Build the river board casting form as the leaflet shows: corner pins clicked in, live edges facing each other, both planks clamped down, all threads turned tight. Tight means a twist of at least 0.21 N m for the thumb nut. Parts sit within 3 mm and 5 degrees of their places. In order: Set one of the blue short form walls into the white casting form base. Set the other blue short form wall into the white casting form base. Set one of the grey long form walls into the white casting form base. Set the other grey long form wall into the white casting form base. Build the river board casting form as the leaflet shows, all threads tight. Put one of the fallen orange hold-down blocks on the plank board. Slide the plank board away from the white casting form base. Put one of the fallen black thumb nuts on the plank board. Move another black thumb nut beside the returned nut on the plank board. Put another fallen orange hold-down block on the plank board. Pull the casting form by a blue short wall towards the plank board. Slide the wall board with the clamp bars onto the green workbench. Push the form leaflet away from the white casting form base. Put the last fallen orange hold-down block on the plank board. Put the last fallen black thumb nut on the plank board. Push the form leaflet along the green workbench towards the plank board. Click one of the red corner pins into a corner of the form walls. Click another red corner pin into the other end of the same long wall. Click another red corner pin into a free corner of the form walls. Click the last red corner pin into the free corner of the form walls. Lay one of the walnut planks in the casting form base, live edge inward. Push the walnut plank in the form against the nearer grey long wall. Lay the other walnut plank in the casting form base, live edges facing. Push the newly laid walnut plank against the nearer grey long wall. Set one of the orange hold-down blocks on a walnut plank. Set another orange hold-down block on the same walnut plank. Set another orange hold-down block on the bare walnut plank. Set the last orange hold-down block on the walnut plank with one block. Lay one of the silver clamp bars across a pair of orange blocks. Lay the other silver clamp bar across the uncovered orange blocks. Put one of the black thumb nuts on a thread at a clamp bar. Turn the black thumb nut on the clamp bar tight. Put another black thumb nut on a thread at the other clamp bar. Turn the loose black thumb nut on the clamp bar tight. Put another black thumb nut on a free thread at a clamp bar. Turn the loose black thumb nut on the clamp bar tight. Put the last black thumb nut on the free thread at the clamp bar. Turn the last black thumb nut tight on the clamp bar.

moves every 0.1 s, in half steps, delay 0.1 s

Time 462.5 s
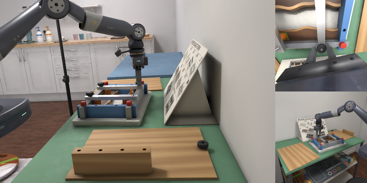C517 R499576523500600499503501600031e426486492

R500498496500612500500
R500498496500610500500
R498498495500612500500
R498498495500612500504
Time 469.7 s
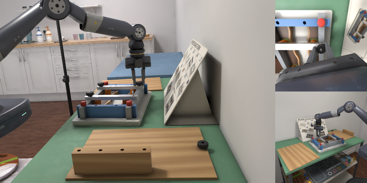C517 R499577524499600499600501501029e427487492

R498498495498604499500
R498498495498606499500
R498498495498602499500
R498498495498604499500
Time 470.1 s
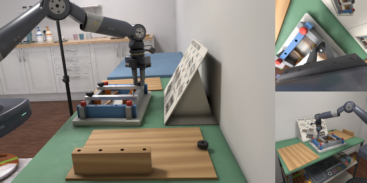C517 R499577524499600500572500430029e427487492

R498498495498604499500
R497498496498602499500
R497498496498604499500
R497498496498604499500
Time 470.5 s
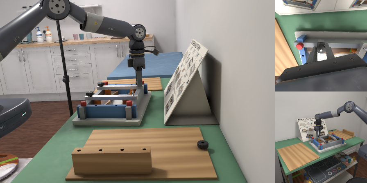C517 R499577524499600500512500401029e427487492

R497498496498602499500
R497498496498602499500
R497498496498600499500
R497498496498588499500
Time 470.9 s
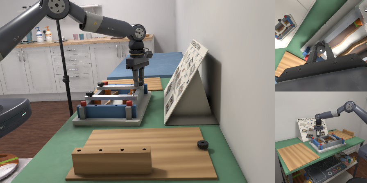C517 R499577523500600500432500427029e427487491

R497498496500572500500
R497498496500568500500
R497498496500568500500
R497498496500568500500
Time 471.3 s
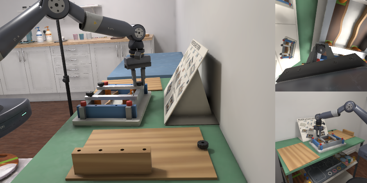C517 R499577523500600500403500475029e427487491

R498498499500562500500
R498498499500538500500
R498498499500516500500
hold
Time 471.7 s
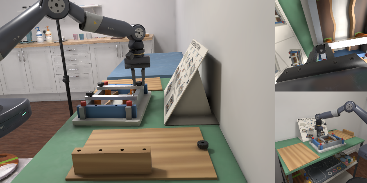C517 R499577523500600500400500509029e427487491

hold
R498498499500502500513
hold
hold
R498498499
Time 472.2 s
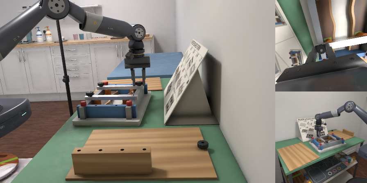C517 R499577523500600500400500510034e427487492

R498494499
R498484499
R499468497
R500456491501498498500
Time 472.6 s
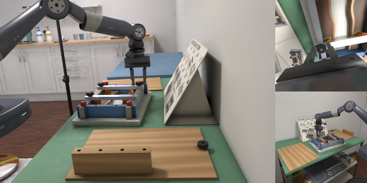C517 R499576523500600500401500510041e427487491

R504450479499494497500
R514458456497484496500
R524474429497476494500
R531486406497470492500
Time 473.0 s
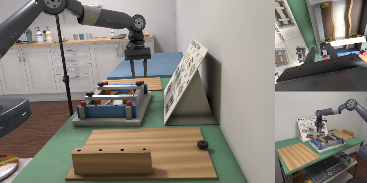C517 R501567518502600499400502504041e425482488

R536494397496466491500
R537498395494464490500
R538500393494464490500
R537498395493464492500
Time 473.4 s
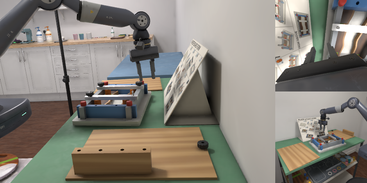C517 R509565497508600497403508479041e426479478

R538498391491464491500
R535498394491464491500
R536498392491464491500
R537498395489466492500
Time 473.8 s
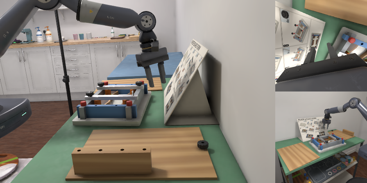C517 R518565474516599495413512453041e428479468

R537498395489466492500
R537496395489464492500
R538498393489464492500
R537502395488466494500
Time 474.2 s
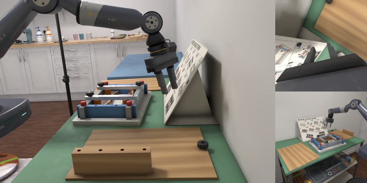C517 R526565451523597493429512431041e431483457

R535506399486468493500
R534512400486468493500
R533518407488470494500
R530530412488472494500
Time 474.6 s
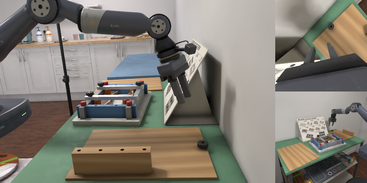C517 R534567428530595490449507414041e435492447

R526540424488474494500
R521554439491480495500
R516562456492486498500
R508552475
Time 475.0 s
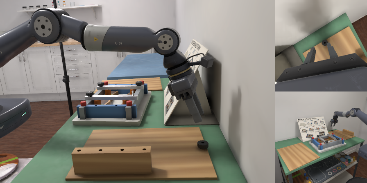C517 R540574413535593489465502406041e439506438

R502534492498498499500
R498516499
hold
R498500499
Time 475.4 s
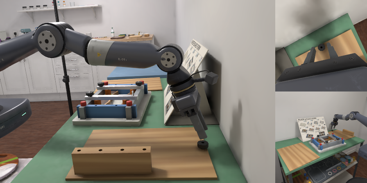C517 R542585408536593488470499405041e440514437

hold
hold
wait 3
R498498504
hold
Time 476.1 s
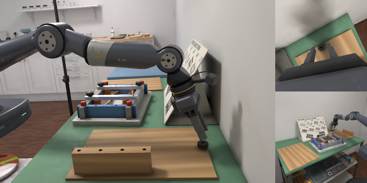C517 R542585408536593488470499405041e440514436

R497498501
hold
hold
R497508501500498500500
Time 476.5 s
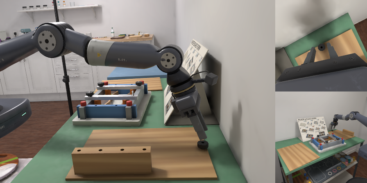C517 R542585408536593488470499405041e440513437

R499520502
R500530500500498500500
R500532500
R497528501500498500500
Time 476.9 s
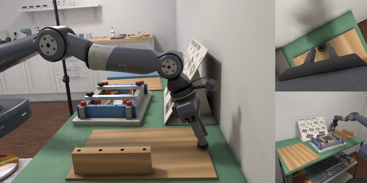C517 R542590409536593489471499404041e441516437

R497520501
R498510499
R498506499
hold
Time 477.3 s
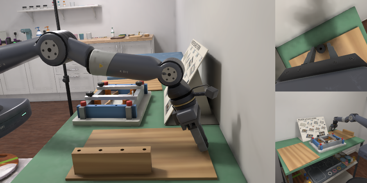C517 R542594409536593489472499404041e441519436

hold
hold
R497496501500500500460
hold
R498498499
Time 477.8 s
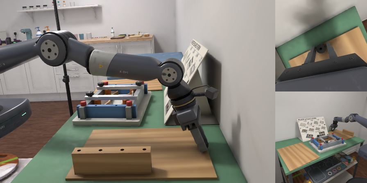C517 R542595409536593489472499404034e441520436

hold
hold
hold
R497492501
R497480501
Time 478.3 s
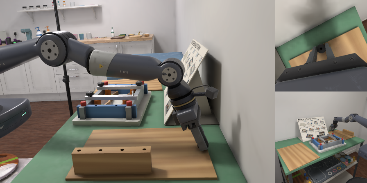C517 R542594409536593489472499404029e441520436

R492466511500496500500
R477456531500492500500
R463452553499486502500
R453456573501480503500
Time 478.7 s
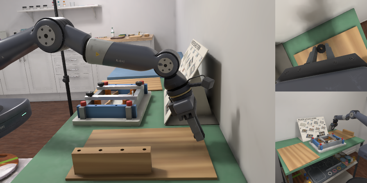C517 R539587413536593490476499403029e440510438

R446466582501476503500
R444472586501476503500
R443472588501476503500
R444474586501476503500
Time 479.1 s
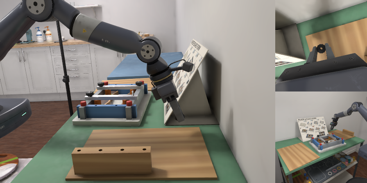C517 R528580431536593497493499400029e433488445

R444474586501476503500
R443472588502476501500
R444472586502476501500
R444472586502474501500
